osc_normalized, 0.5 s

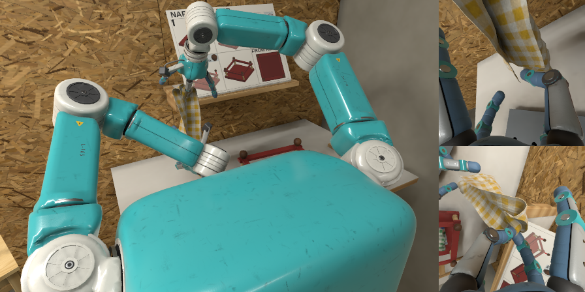R 482 -52 374, 58 2 -82, 72 -49 50, 0, tips 0 0 121, 75 0 122, 0 8 123, -77 0 121. L 429 -18 184, 91 -3 -41, 10 -95 28, 36, tips 0 25 123, 96 0 109, 0 -24 123, -92 0 112. Base. Camera -248 178 603, 80 -35 -49, -42 -91 -4

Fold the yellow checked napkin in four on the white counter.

[0.000, 0.000, 0.000, 0.000, 0.000, 0.000, 1.00, 0.000, 0.000, 0.000, 0.000, 0.000, 0.000, 0.000, 0.000, 0.000, 0.000, 0.000, 0.000, 0.090, -0.003, -0.062, 0.014, 0.004, 0.000, 0.43, 0.000, 0.000, 0.000, 0.000, 0.000, 0.000, 0.000, 0.000, 0.000, 0.000, 0.000, 0.000, 0.000, 0.000, 0.000]
